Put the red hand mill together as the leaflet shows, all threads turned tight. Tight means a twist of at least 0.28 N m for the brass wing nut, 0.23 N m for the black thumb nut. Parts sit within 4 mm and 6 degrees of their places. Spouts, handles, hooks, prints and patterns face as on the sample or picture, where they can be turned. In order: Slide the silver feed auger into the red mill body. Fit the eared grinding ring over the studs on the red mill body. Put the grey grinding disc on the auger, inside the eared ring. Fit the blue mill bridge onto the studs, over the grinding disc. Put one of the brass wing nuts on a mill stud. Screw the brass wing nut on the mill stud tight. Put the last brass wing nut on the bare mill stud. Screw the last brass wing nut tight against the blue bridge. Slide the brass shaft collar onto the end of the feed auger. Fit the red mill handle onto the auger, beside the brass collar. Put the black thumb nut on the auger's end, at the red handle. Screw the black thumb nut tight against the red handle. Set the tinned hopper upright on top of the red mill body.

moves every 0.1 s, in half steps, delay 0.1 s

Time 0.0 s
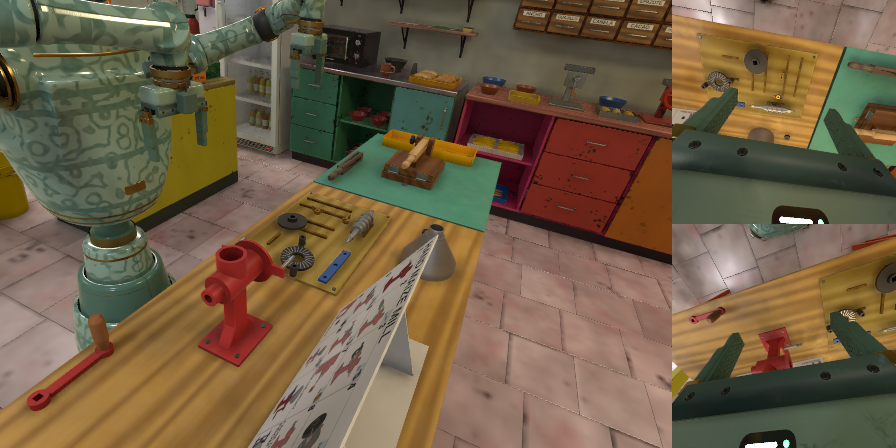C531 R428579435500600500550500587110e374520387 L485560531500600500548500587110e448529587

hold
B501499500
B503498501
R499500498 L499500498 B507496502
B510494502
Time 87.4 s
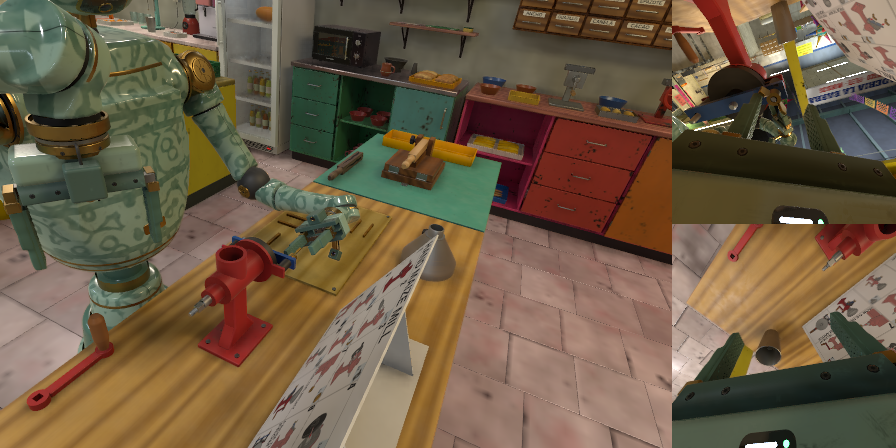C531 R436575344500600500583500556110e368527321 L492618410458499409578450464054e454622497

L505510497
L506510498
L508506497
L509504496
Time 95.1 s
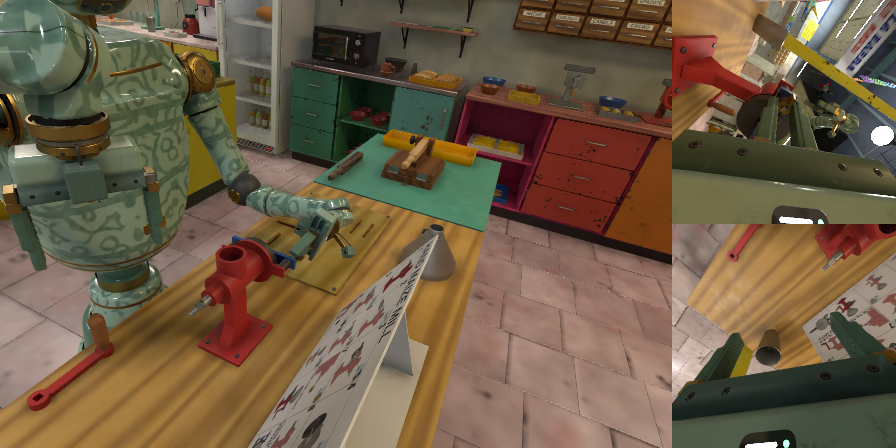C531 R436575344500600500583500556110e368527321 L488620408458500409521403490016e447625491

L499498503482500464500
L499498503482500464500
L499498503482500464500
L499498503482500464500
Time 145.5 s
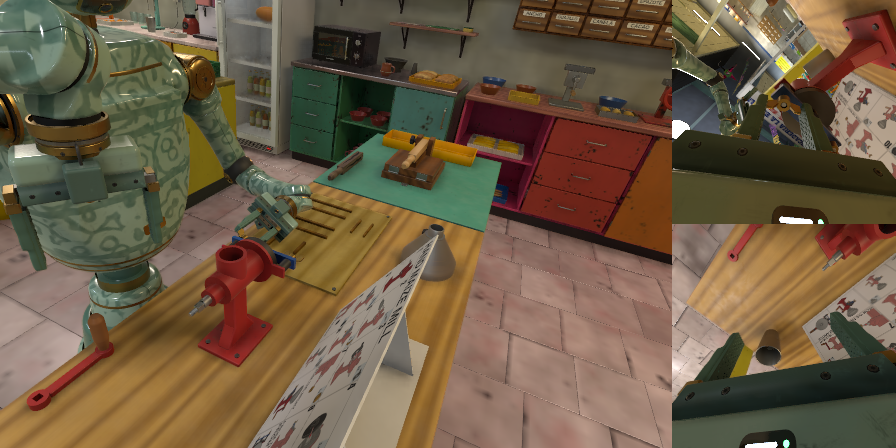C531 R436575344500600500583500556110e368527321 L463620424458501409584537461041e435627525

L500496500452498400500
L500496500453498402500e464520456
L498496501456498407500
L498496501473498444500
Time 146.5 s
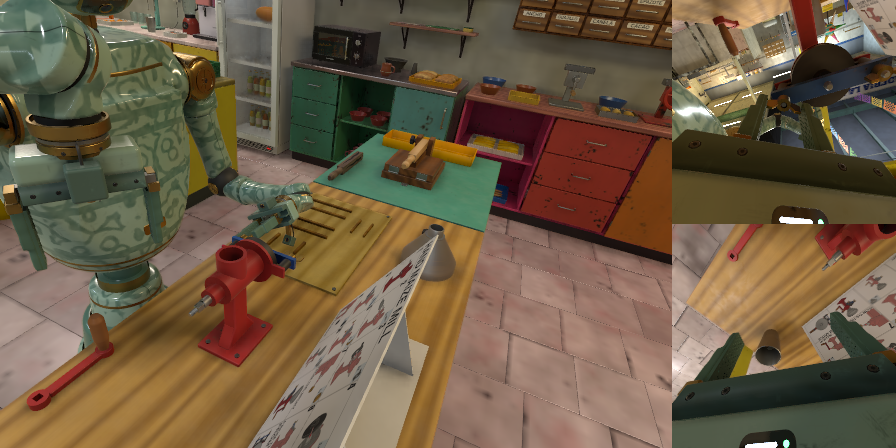C531 R436575344500600500583500556110e368527321 L463620424458501409577448464041e428632515

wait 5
L498498501500500500513
hold
L500500500
L508514497499500503500
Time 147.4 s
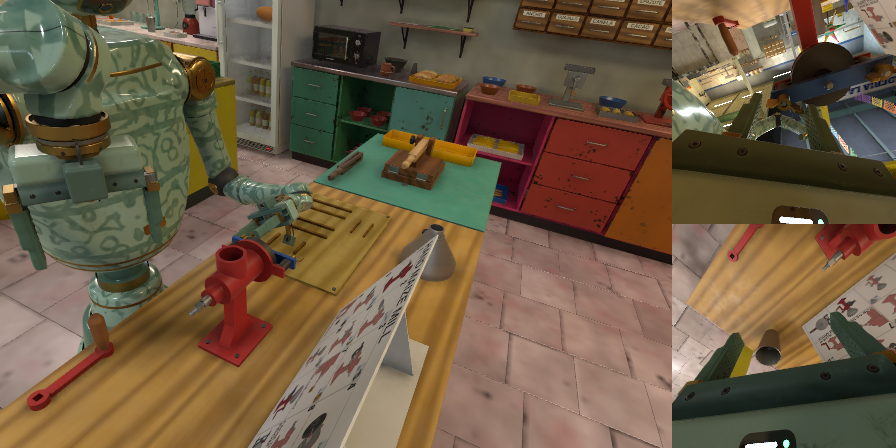C531 R436575344500600500583500556110e368527321 L463620424458501409577448464054e428632515

L519532497
L534518490
L549482480
L545462481501500502500
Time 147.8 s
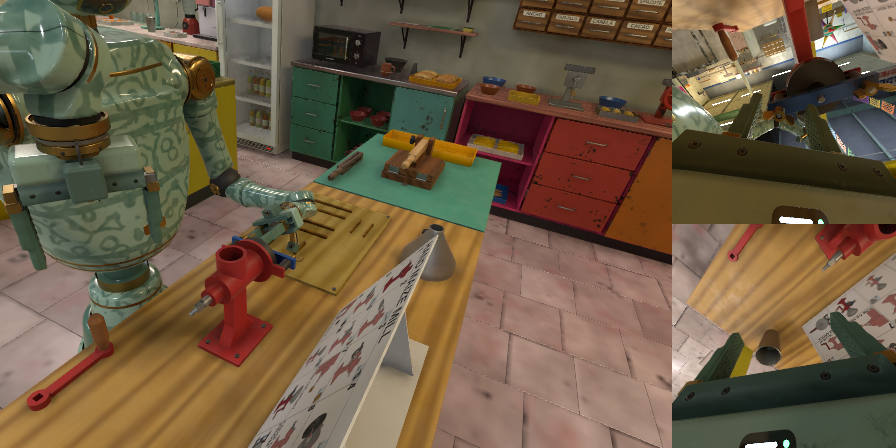C531 R436575344500600500583500556110e368527321 L468623422458500409578449464054e434631512

L526460488502498503500
L503462498503498505500
L487462506502500506500
L478466510502500506500
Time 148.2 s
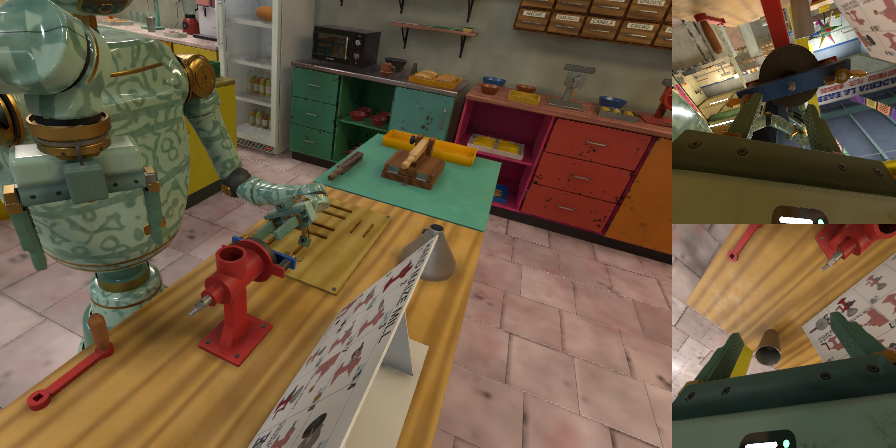C531 R436575344500600500583500556110e368527321 L473616420458501409579452463055e438629512

L471470514500500507500
L467496515503500508500
L473514513503500508500e470508510
L481530508502502506500
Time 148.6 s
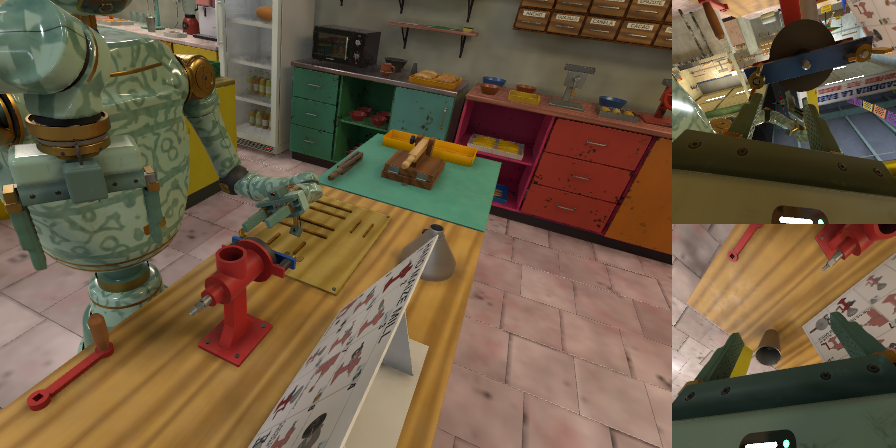C531 R436575344500600500583500556110e368527321 L467612423459500409582456463053e434630516

L494542502503502505500
L507542496503500505500
L522538490503500505500
L531526485503500505500
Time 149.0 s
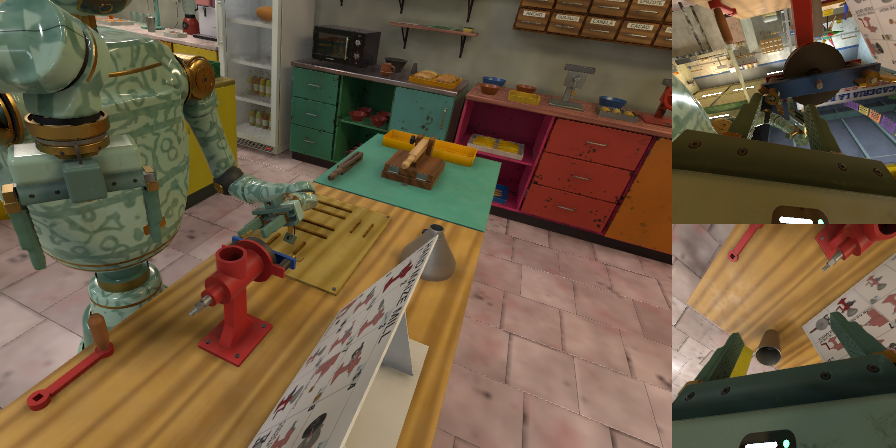C531 R435575344500600500583500556110e368527321 L466619423458500409583460462054e432631515

L532508484503500505500
L526488488503500505500
L519470492503500505500
L506460498504498507500
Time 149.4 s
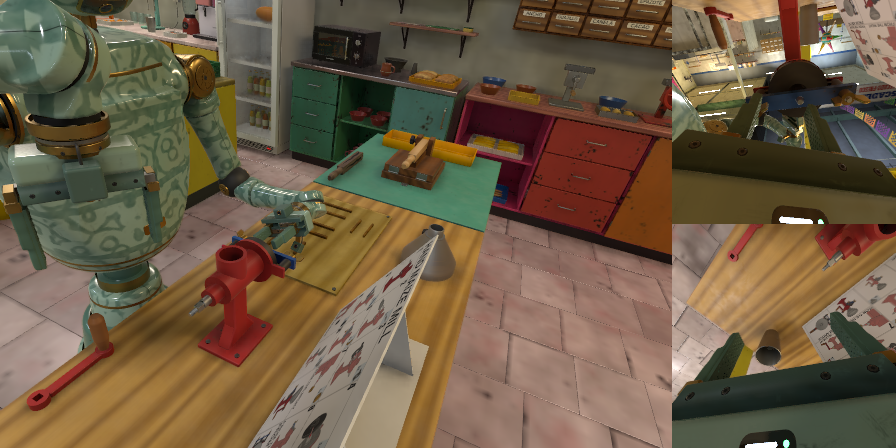C531 R436575344500600500583500556110e368527321 L473621420458500409585465460054e439629512

L493458504503498508500
L479464509500500507500
L470474512502500506500
L468498513503500508500
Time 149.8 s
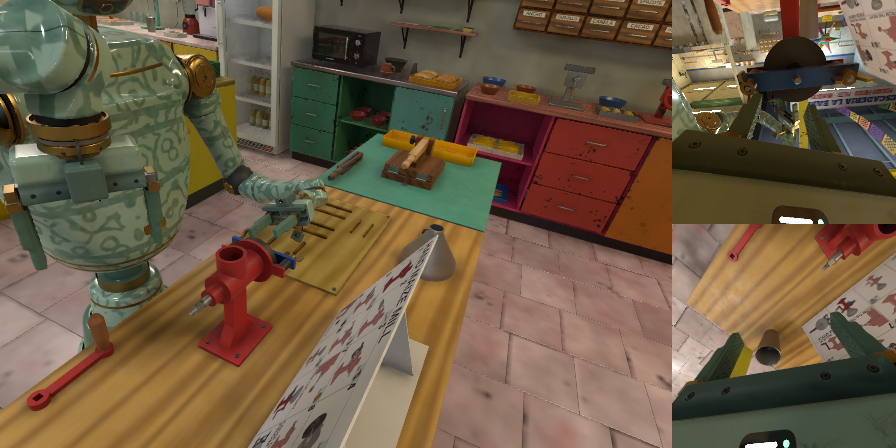C531 R436575344500600500583500556110e368527321 L471613421458501409587470460054e438629516

L473514513503500508500
L479530509502502506500
L492542503502502506500e482506495
L505544497503502508500e491504487
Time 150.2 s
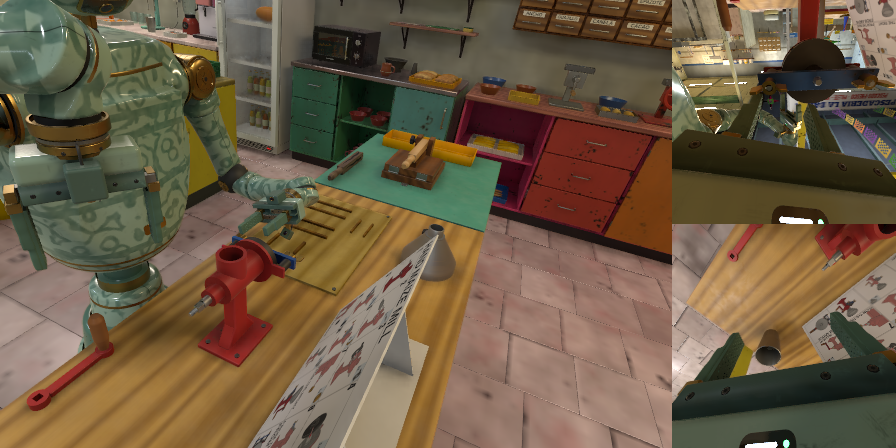C531 R436575344500600500583500556110e368527321 L466617423458500409588475460054e433630517

L520540490503500505500
L529524486503500505500
L532504486503500505500
L526484488503500505500
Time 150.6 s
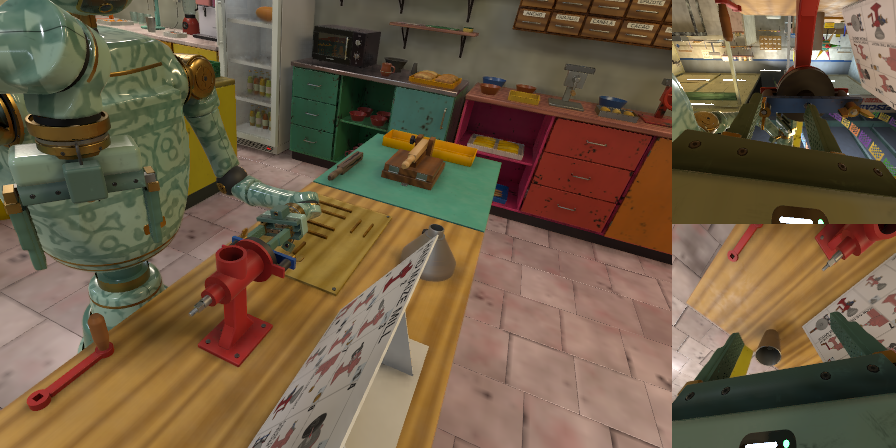C531 R436575344500600500583500556110e368527321 L470624420458500409589480459055e437630514

L521468491503498505500
L508460497503498505500
L492460503503500508500
L479464509503500508500
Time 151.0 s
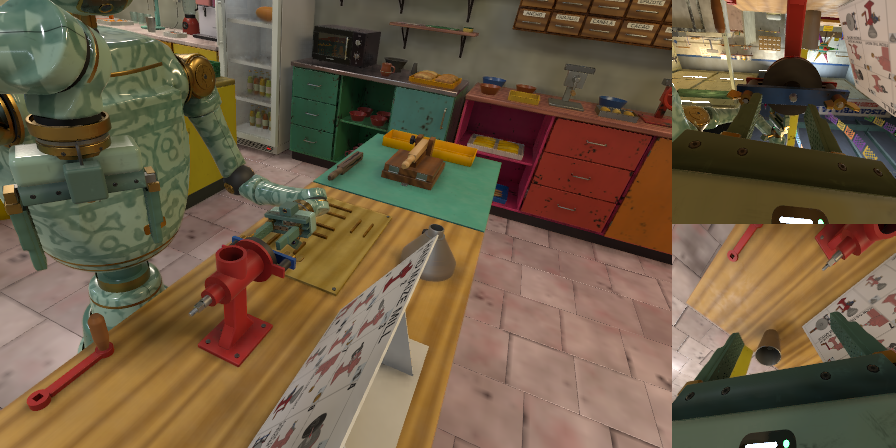C531 R436575344500600500583500556110e368527321 L473617419458501409590484459054e441628514

L471478514502500506500
L469500515502500506500
L472518511502500506500
L478532510502502506500
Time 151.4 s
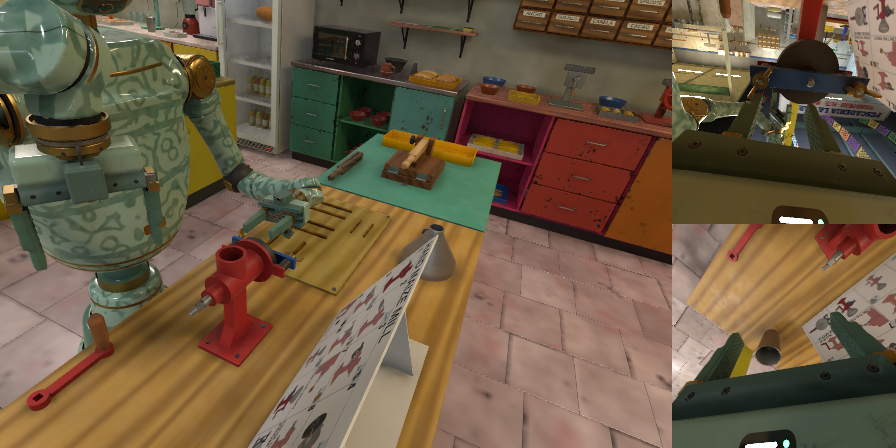C531 R436575344500600500583500556110e368527321 L468615421459500409591490459054e436629518

L489542505502502506500
L505546497504500507500
L518540491503500505500
L526522488503500505500
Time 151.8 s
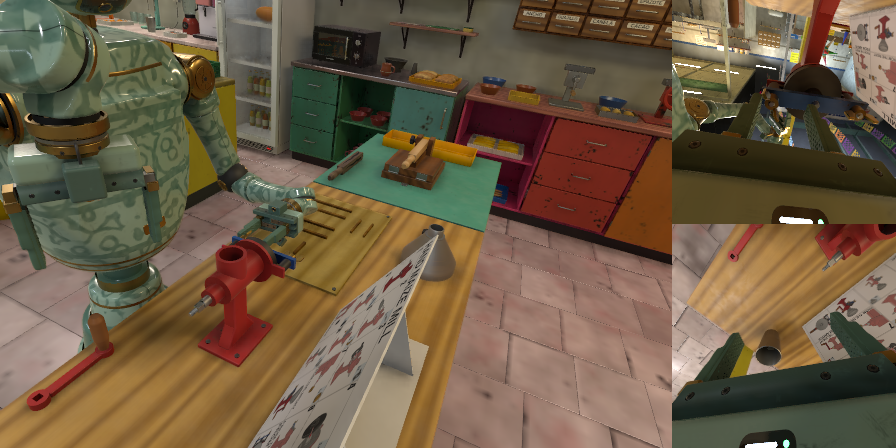C531 R436575344500600500583500556110e368527321 L467623422459500409591495459054e435630517

L529502486503500505500
L527484487503500505500
L522468490503500505500
L509460496503500505500
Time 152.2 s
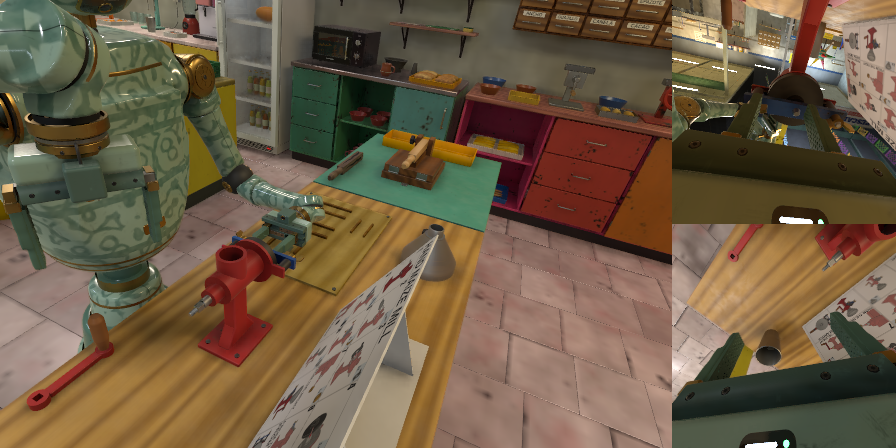C531 R436575344500600500583500556110e368527321 L473623419458500409591500458054e441628515

L495456503503498508500e503498508
L484462508503498508500
L472482511502500506500
L468500513502500506500
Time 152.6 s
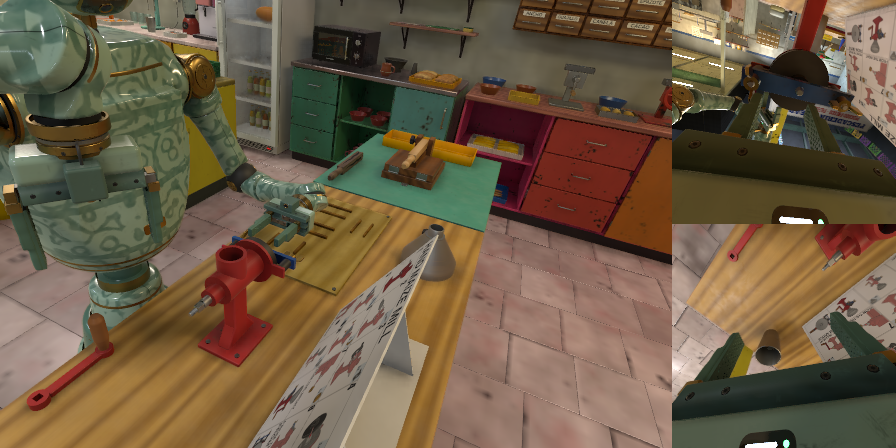C531 R436575344500600500583500556110e368527321 L471616420459501409591504459053e440628518

L468518514502500506500
L476534511503502508500
L489544505503502508500
L503544498503502505500
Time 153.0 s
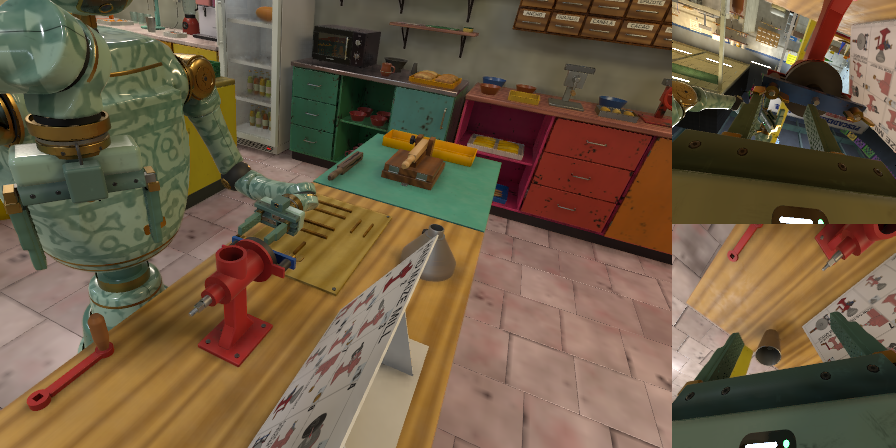C531 R436575344500600500583500556110e368527321 L466620422458500409591510459054e435629520

L516538492503500505500
L526520488503500505500
L529502486503500505500
L524494489
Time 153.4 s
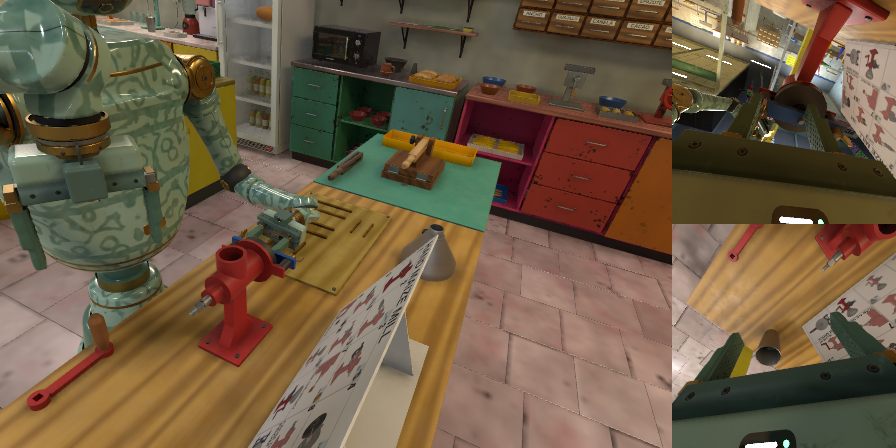C531 R435575344500600500583500556110e368527321 L469626420458500409590515458054e439628517

L513494494501498502500
hold
L500498500
hold
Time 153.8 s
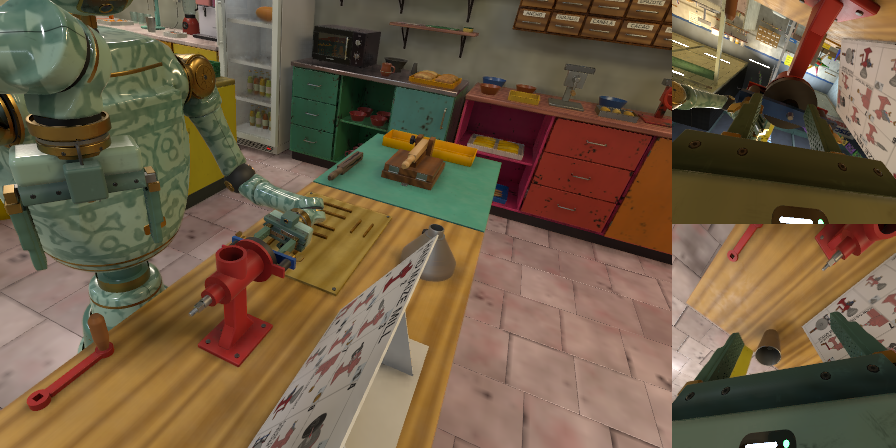C531 R436575344500600500583500556110e368527321 L472626419458500409590516459054e440628516

L503488498
L509470496
L506458498
L497454502
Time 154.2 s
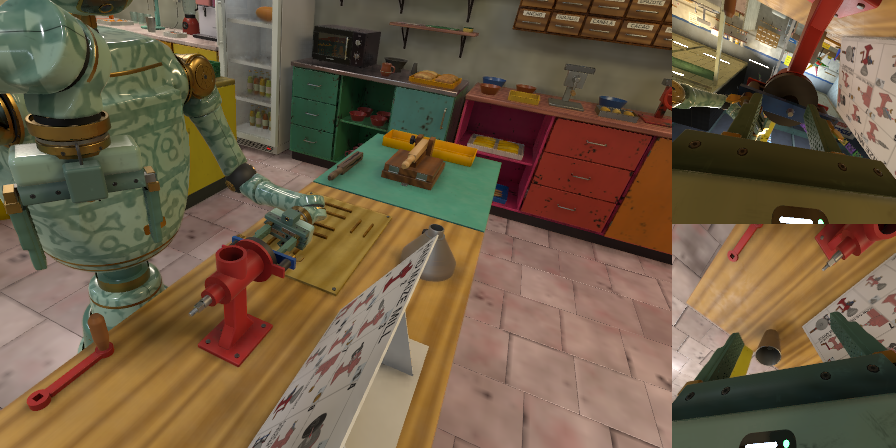C531 R436575344500600500583500556110e368527321 L473623419458501409590516459055e441628516

L472478511
L443510525500500500482e450512530
L438520521500502500500e444514524
L454508503500502500465
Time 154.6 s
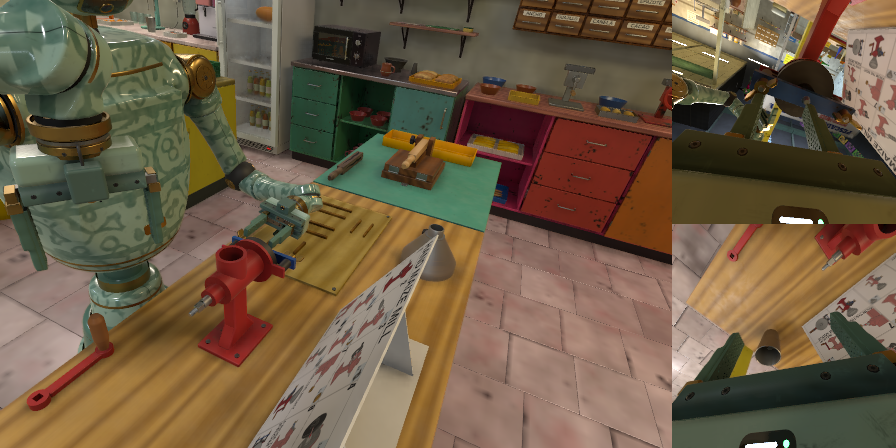C531 R436575344500600500583500556110e368527321 L467619421460500408590516460033e435629521

L462504496
hold
hold
hold
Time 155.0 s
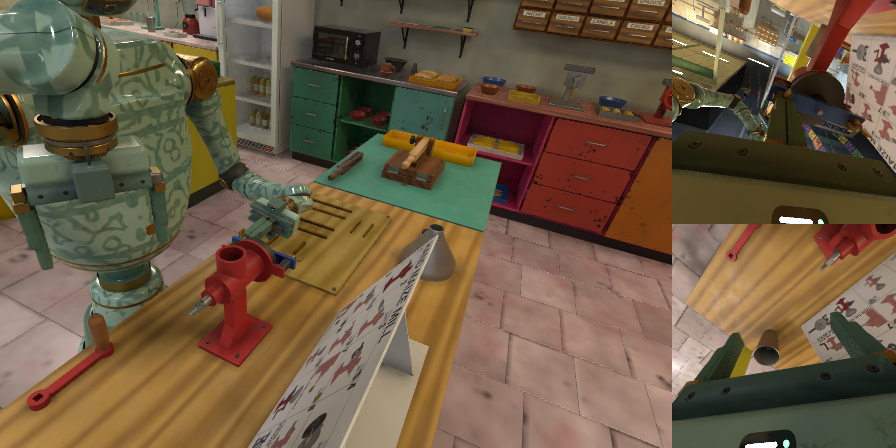C531 R436575345500600500583500556110e368527321 L463619423460500408590516460000e433629522

hold
hold
hold
L491500494
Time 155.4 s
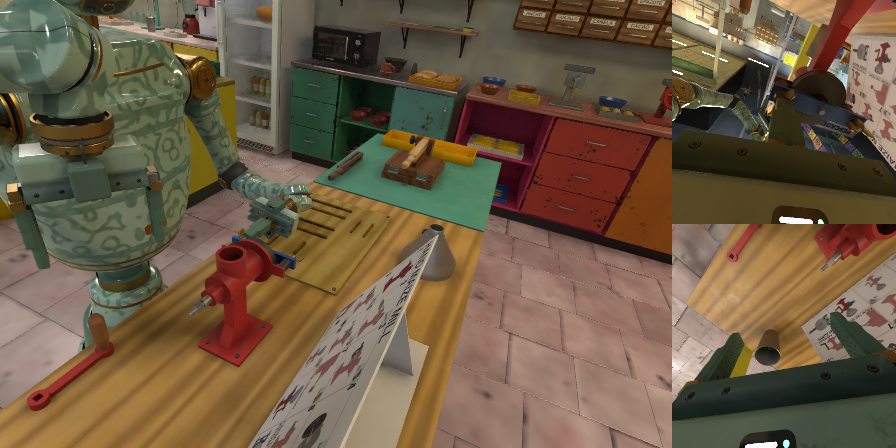C531 R436575344499600500583500556110e368527321 L463619423460500408590516460000e433629522

L500498500
hold
L501498502
L505498516
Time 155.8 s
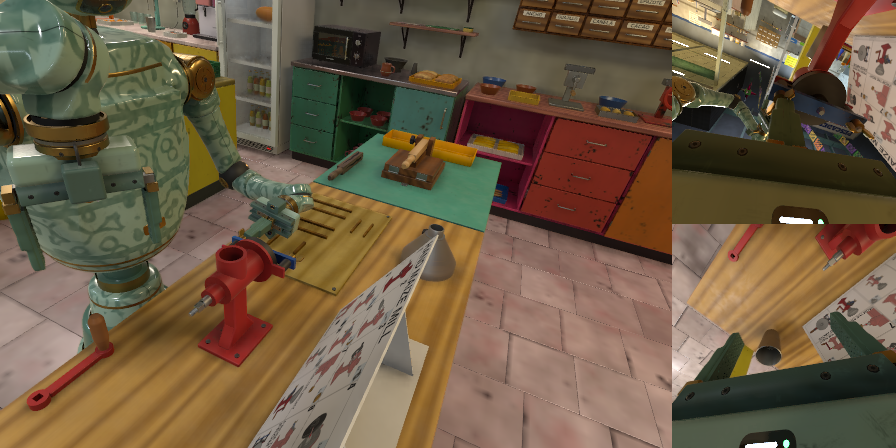C531 R436575344500600500583500556110e368527321 L464619423458500409590516459000e434629522

L511498528500500500538
L510500522
hold
hold
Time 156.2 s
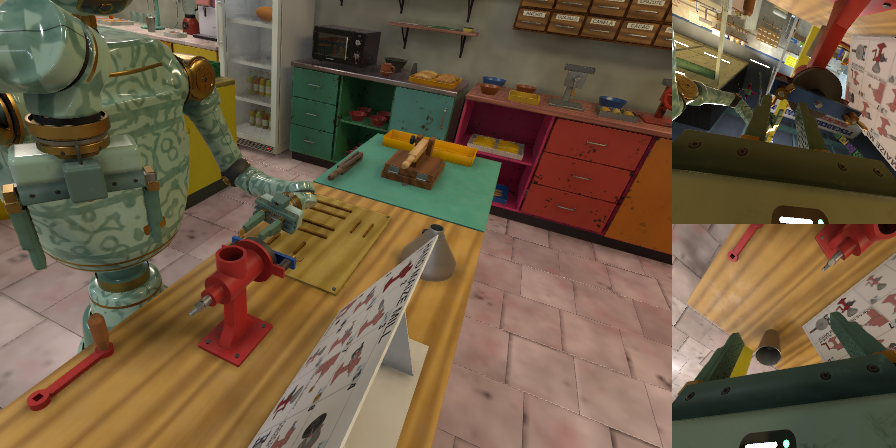C531 R436575344500600500583500556110e368527321 L466619427459500409590516459038e435628525

hold
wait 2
L495502503
L492506505502500506500
L493504504518500538500
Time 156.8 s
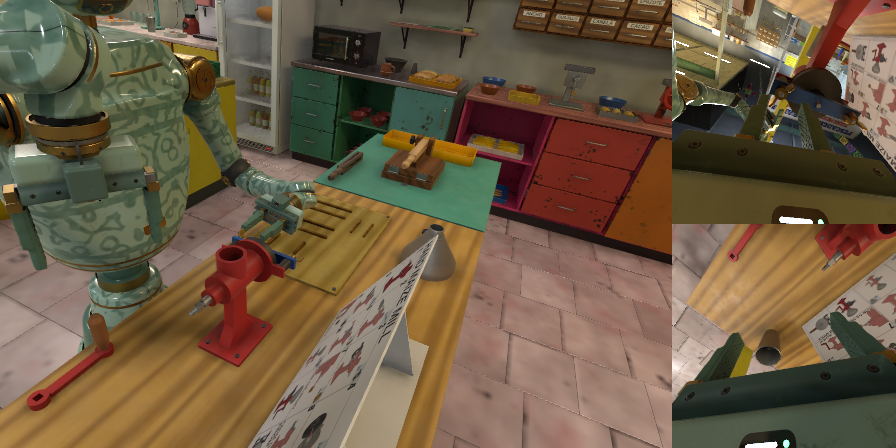C531 R436575344500600500583500556110e368527321 L465620427458500409590517459038e434628526

L497500499535502575500
L500500500542502590500
L500500500544500593500
L498498501542500594500
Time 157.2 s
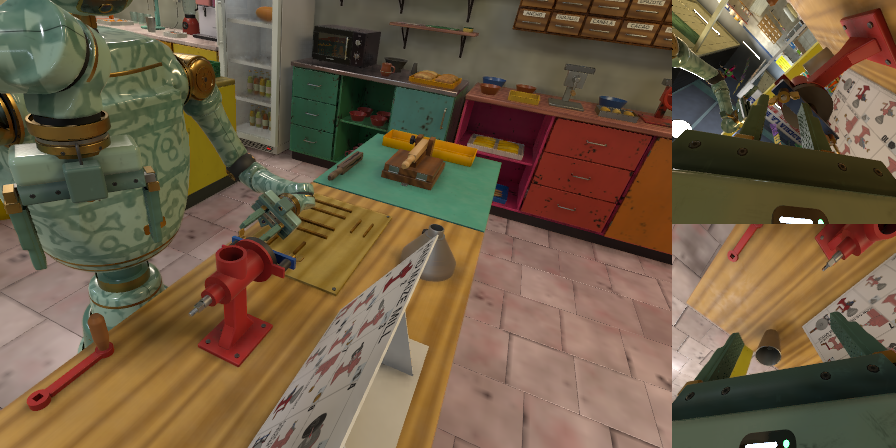C531 R436575344500600500583500556110e368527321 L465620427458501409565570471038e441623532

L498500501541500593500
L500500500543502591500
L500500500544502593500
L498500501544500593500
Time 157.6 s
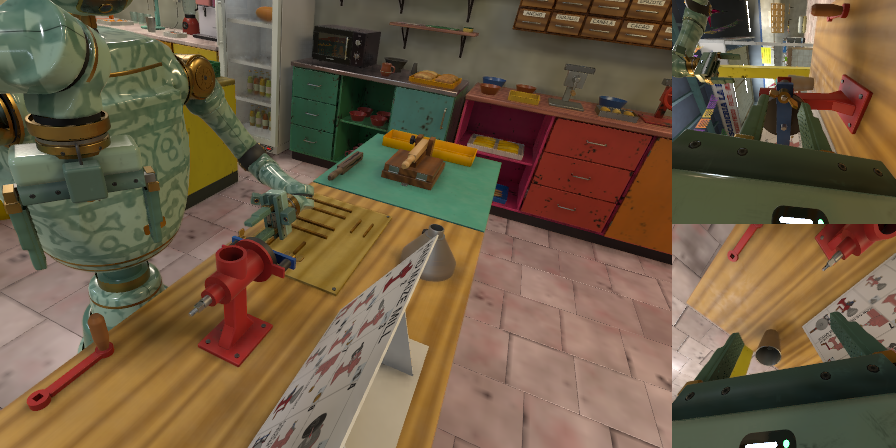C531 R436575344500600500583500556110e368527321 L465620427458500409501600500038e448616538

L498498501542500594500
L498498501542500594500e517482508
L501500502539500586500e510488505
L500500500525500553500
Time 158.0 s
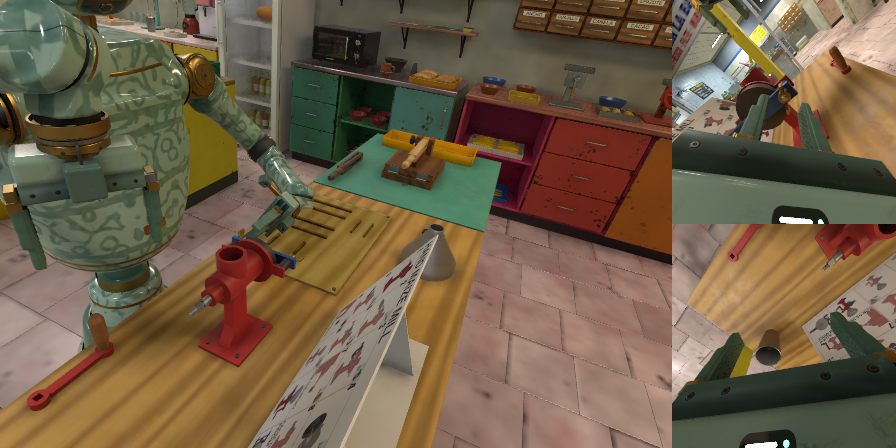C531 R436575344500600500583500556110e368527321 L464620427459500409437572529038e453612540

L498500497509502518500
L489498479
L479498461
L483498466
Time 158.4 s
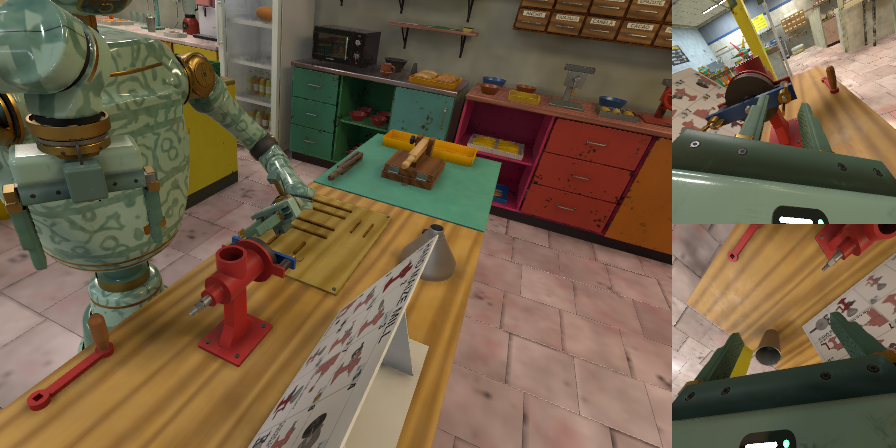C531 R436575344500600500583500556110e368527321 L463620424458500409427559534038e454613537

L491498482
L496500493
hold
hold
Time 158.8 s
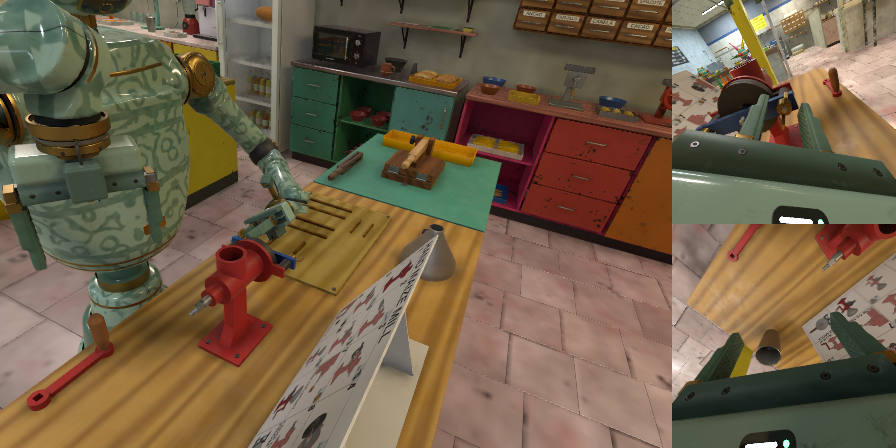C531 R436575344500600500583500556110e368527321 L461620420458500409427559534038e454613535

L500498500500498500462
hold
hold
hold
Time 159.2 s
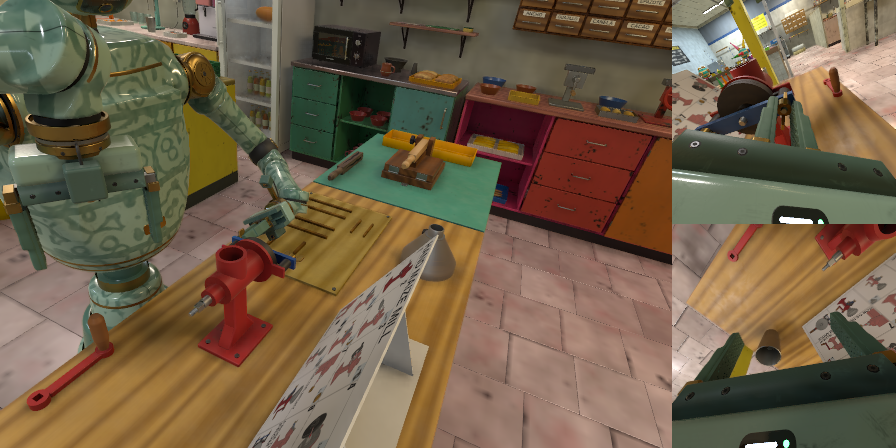C531 R436575344500600500583500556110e368527321 L461620420458500409427559534017e454613536

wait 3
L500500500493500485500
L500500500485500469500
L500500500483500463500
L501498502483500463500
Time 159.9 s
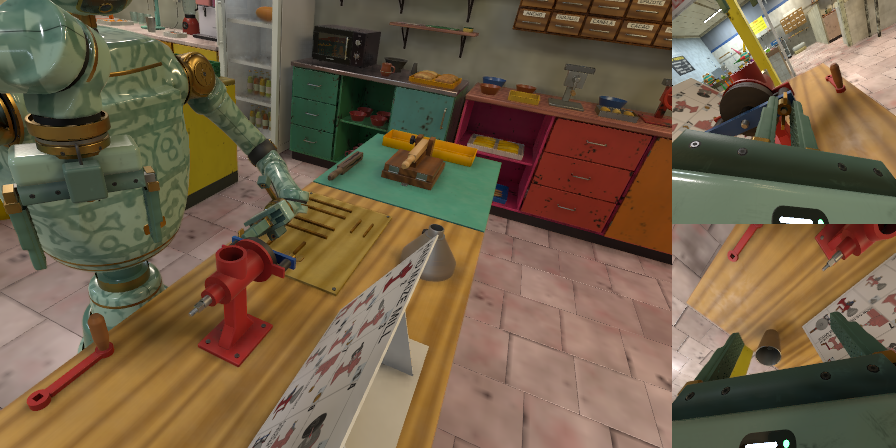C531 R436575344500600500583500556110e368527321 L461620420458500409436571530017e452615535

L501498502482500464500
L501500502482498464500
L500500500483498463500
L500500500484500465500
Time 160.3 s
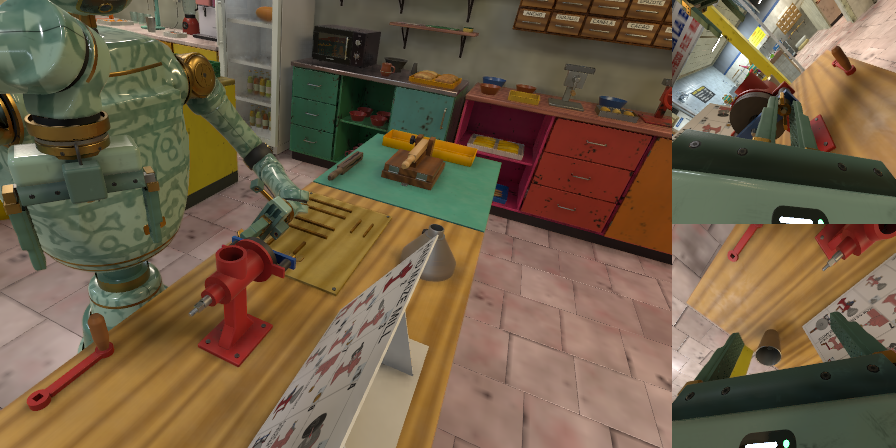C531 R436575344500600500583500556110e368527321 L461620420458500409459589519016e449618533

L501498502483500466500
L501498502483500463500
L501498502483498463500
L501498502482498464500
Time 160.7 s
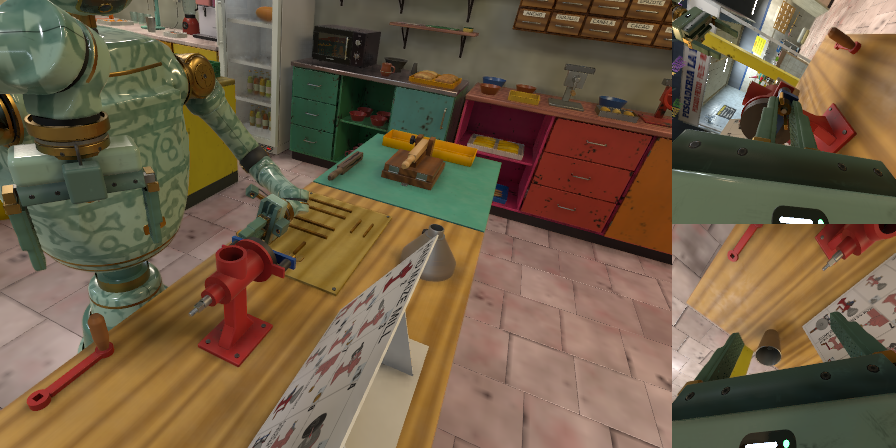C531 R436575344500600500583500556110e368527321 L461620420458501409485599508016e447620532

L501498502482500464500
L501498502482500464500
L501498502483500463500
L501498502484498465500
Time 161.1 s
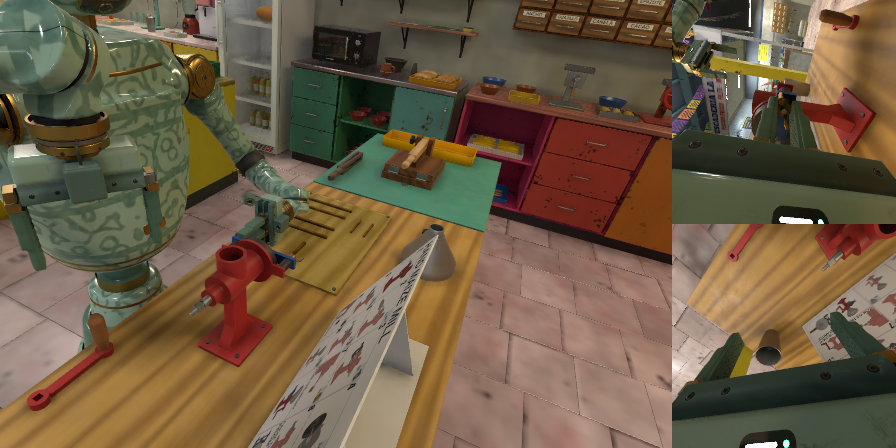C531 R436575344500600500583500556110e368527321 L461620420458500409512599495016e444622530

L501498502487498473500
L500500500503500508500
hold
L498500501
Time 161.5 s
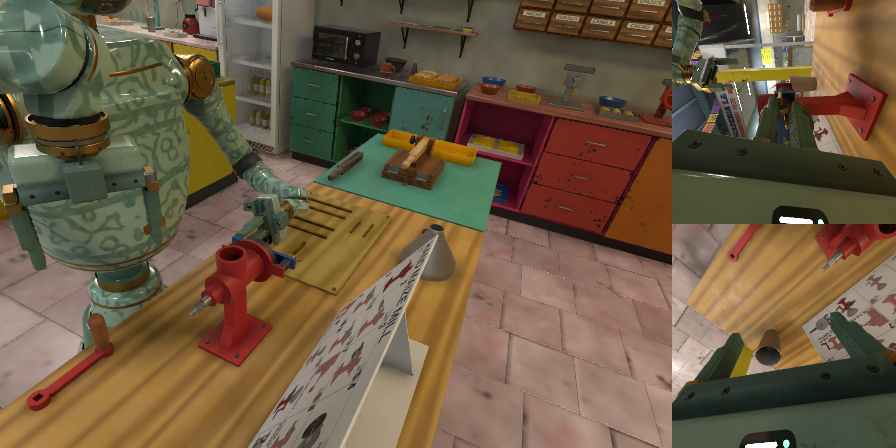C531 R436575344500600500583500556110e368527321 L461620420458500409519598492016e443623530

hold
hold
L498500501496502491500
L498500501492502481500
L498500501493500485500
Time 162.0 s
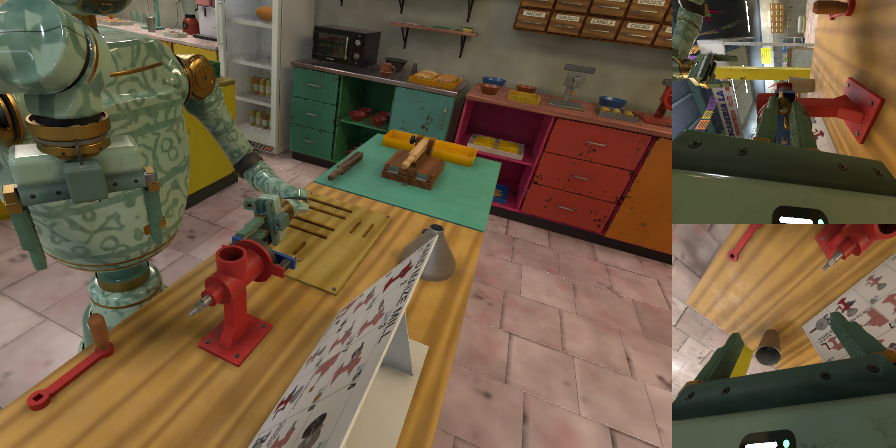C531 R436575344500600500583500556110e368527321 L461620420458501409523597490016e443623529

hold
hold
L498500501494500487500
L498500501491500479500
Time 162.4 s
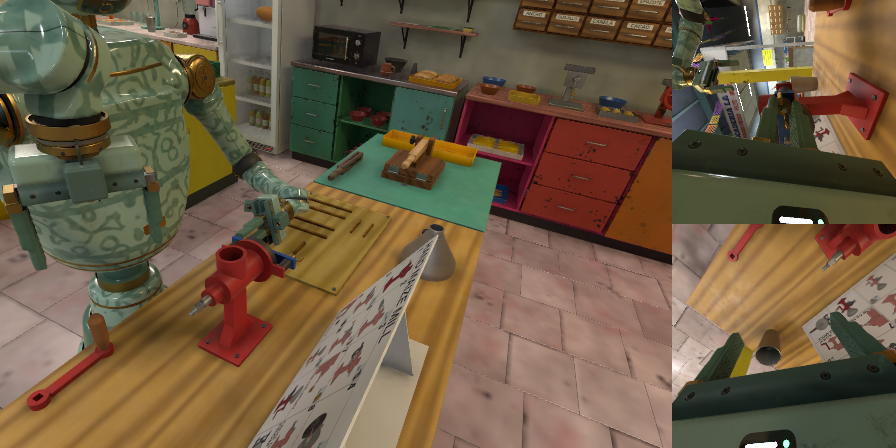C531 R436575344500600500583500556110e368527321 L461620420458500409526596488016e443623529

L500500500494500483500
hold
hold
L500500500499500498518
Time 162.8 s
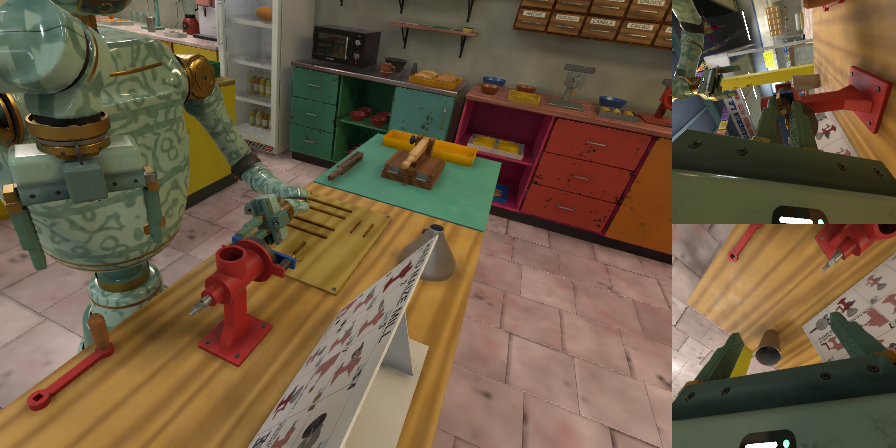C531 R436575344500600500583500556110e368527321 L461620420458501409535593485016e442624528

hold
hold
hold
hold
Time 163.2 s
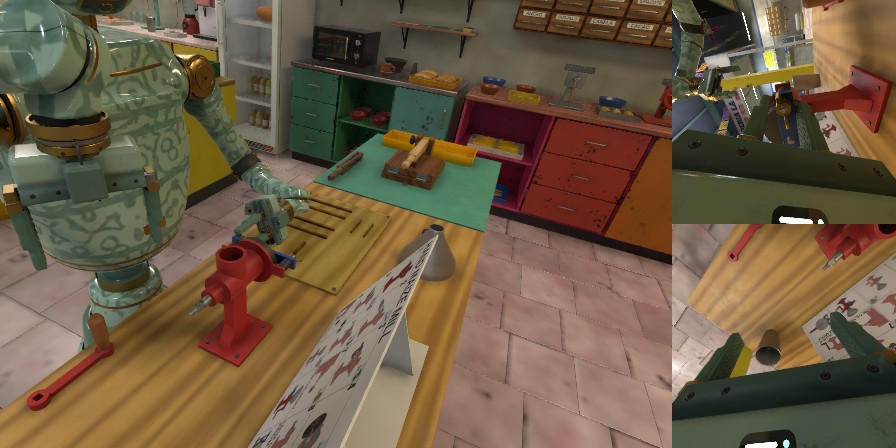C531 R436575344500600500583500556110e368527321 L461620420458501409535592484034e442624528

hold
L504498509
L509498521
L517500537
L523500550
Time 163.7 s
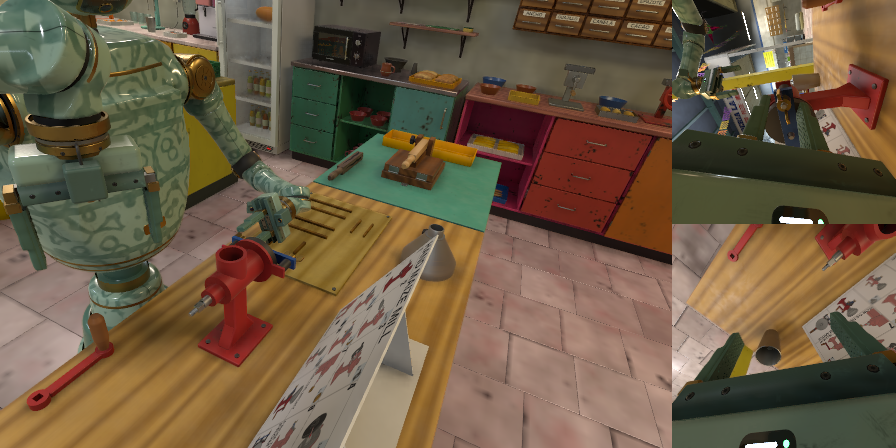C531 R436575344500600500583500556110e368527321 L463620424458501409535592484034e442622532

L529500562
L531498570
L533498569
L532500567
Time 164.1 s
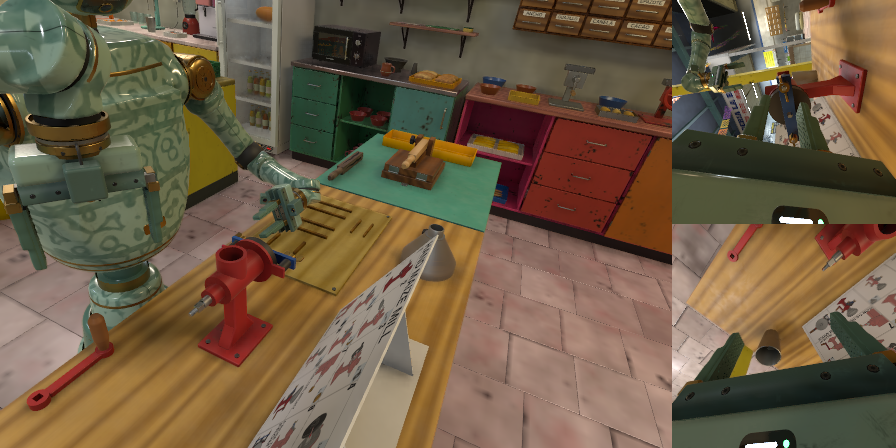C531 R436575344500600500583500556110e368527321 L470620439458501409535592484034e442617541

L524500551
L515500533
L505500516
L501500504
